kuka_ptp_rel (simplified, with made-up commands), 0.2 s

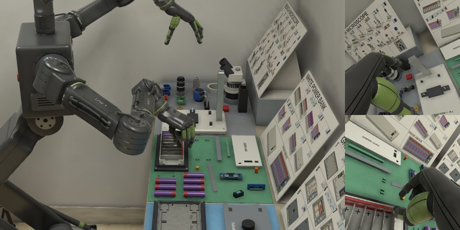R joints 66 48 -81 129 27 -103 99, 445 -201 851, 13 -6 -99, 89 -44 14, 11, tips 15 29 124, 15 65 126, 6 44 74, -10 40 66, -21 39 59. L joints 113 28 -80 101 78 -95 71, 490 68 1117, 0 0 -100, -100 0 0, 96, tips 15 12 123, 21 -106 124, 4 -106 125, -13 -107 122, -28 -104 102. Torso joints 355. Base. Camera 112 -1842 1743, 16 89 -43, 98 -17 1

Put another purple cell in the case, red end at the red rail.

R: PTP_REL {A1 0.40, A2 -2.37, A3 1.92, A4 -4.52, A5 4.80, A6 -8.39, A7 9.14}
R: GRIP(10.8)
